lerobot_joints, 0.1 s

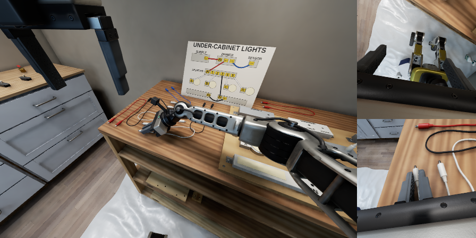R joints 71 1 -88 64 -70 38 -48, 463 215 15, -4 82 -58, 100 4 0, 10. L joints -13 136 53 116 -36 94 -125, 285 188 314, 0 0 -100, 0 -100 0, 110. Torso joints 397. Base. Head 8 41. Camera 123 12 399, 75 11 -66, 15 -99 0
{"right_j1.pos": 71.1, "right_j2.pos": 0.5, "right_j3.pos": -88.1, "right_j4.pos": 64.5, "right_j5.pos": -70.0, "right_j6.pos": 38.4, "right_j7.pos": -48.1, "right_grip.pos": 9, "left_j1.pos": -13.0, "left_j2.pos": 136.1, "left_j3.pos": 53.3, "left_j4.pos": 115.6, "left_j5.pos": -35.8, "left_j6.pos": 93.5, "left_j7.pos": -124.5, "left_grip.pos": 100, "t1.pos": 397.4, "forward.pos": 0.0, "left.pos": 0.0, "turn_left.pos": 0.0, "pan.pos": 8.5, "tilt.pos": 41.1}

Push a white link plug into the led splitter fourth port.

{"right_j1.pos": 71.1, "right_j2.pos": 0.5, "right_j3.pos": -88.1, "right_j4.pos": 64.6, "right_j5.pos": -70.0, "right_j6.pos": 38.4, "right_j7.pos": -48.0, "right_grip.pos": 0, "left_j1.pos": -13.0, "left_j2.pos": 136.1, "left_j3.pos": 53.3, "left_j4.pos": 115.7, "left_j5.pos": -35.8, "left_j6.pos": 93.5, "left_j7.pos": -124.5, "left_grip.pos": 100, "t1.pos": 397.4, "forward.pos": -0.1, "left.pos": 0.0, "turn_left.pos": 0.0, "pan.pos": 8.5, "tilt.pos": 41.1}
